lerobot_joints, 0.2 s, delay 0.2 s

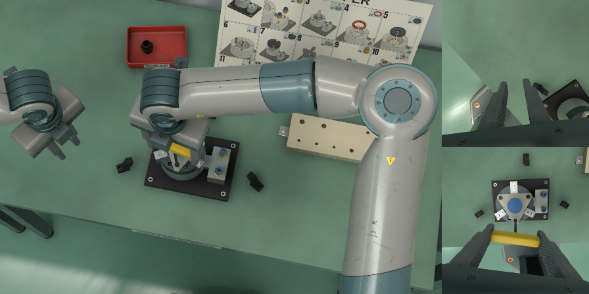R joints 112 5 -103 105 -71 75 110, 478 85 212, 0 1 -100, -26 -97 -1, 79. L joints 106 60 -105 128 95 -84 -58, 474 306 159, 0 0 -100, 83 -56 0, 29. Torso joints 680. Base. Camera 119 -40 1328, 32 3 -95, 13 -99 1
{"right_j1.pos": 112.0, "right_j2.pos": 5.4, "right_j3.pos": -102.6, "right_j4.pos": 105.2, "right_j5.pos": -71.0, "right_j6.pos": 74.6, "right_j7.pos": 110.0, "right_grip.pos": 62, "left_j1.pos": 105.7, "left_j2.pos": 60.3, "left_j3.pos": -105.2, "left_j4.pos": 127.6, "left_j5.pos": 94.8, "left_j6.pos": -84.2, "left_j7.pos": -58.1, "left_grip.pos": 23, "t1.pos": 679.8, "forward.pos": 0.0, "left.pos": 0.0, "turn_left.pos": 0.0}

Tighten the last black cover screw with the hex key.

{"right_j1.pos": 116.2, "right_j2.pos": 4.1, "right_j3.pos": -106.5, "right_j4.pos": 104.6, "right_j5.pos": -67.1, "right_j6.pos": 71.0, "right_j7.pos": 142.4, "right_grip.pos": 54, "left_j1.pos": 105.7, "left_j2.pos": 60.3, "left_j3.pos": -105.2, "left_j4.pos": 127.6, "left_j5.pos": 94.8, "left_j6.pos": -84.3, "left_j7.pos": -58.1, "left_grip.pos": 23, "t1.pos": 679.5, "forward.pos": -0.1, "left.pos": 0.0, "turn_left.pos": 0.0}
